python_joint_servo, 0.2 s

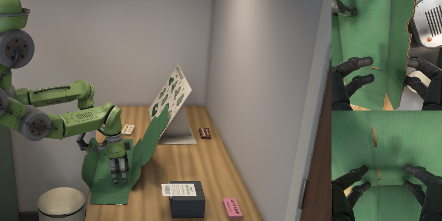R joints -14 -31 70 48 23 -95 -20, 457 -127 18, 15 -7 -99, 44 90 0, 68, tips 19 -43 144, 18 41 144, -18 42 144, -18 -42 144. L joints -15 -31 55 73 42 -105 22, 428 65 47, 14 -21 -97, -89 41 -22, 49, tips 18 34 132, 18 -31 131, -18 -31 131, -18 32 131. Torso joints 783. Base. Camera -105 -1445 861, 46 81 -37, 88 -48 4
right.servo_j([-0.251, -0.533, 1.214, 0.840, 0.394, -1.667, -0.342])
right.gripper.move(0.068)
right.move_thumb(0.019, -0.043, 0.144)
right.move_index(0.018, 0.041, 0.144)
right.move_middle(-0.018, 0.042, 0.144)
right.move_ring(-0.018, -0.042, 0.144)
left.servo_j([-0.255, -0.534, 0.957, 1.279, 0.738, -1.824, 0.390])
left.gripper.move(0.049)
left.move_thumb(0.018, 0.034, 0.132)
left.move_index(0.018, -0.031, 0.131)
left.move_middle(-0.018, -0.031, 0.131)
left.move_ring(-0.018, 0.032, 0.131)
torso.move(0.783)
base.move(0.000, 0.000, 0.000)

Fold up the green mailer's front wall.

right.servo_j([-0.254, -0.529, 1.188, 0.836, 0.373, -1.633, -0.354])
right.move_thumb(0.019, -0.040, 0.145)
right.move_index(0.018, 0.043, 0.145)
left.servo_j([-0.302, -0.391, 0.972, 1.146, 0.727, -1.903, 0.471])
left.gripper.move(0.044)
left.move_thumb(0.018, 0.029, 0.130)
left.move_ring(-0.018, 0.031, 0.130)
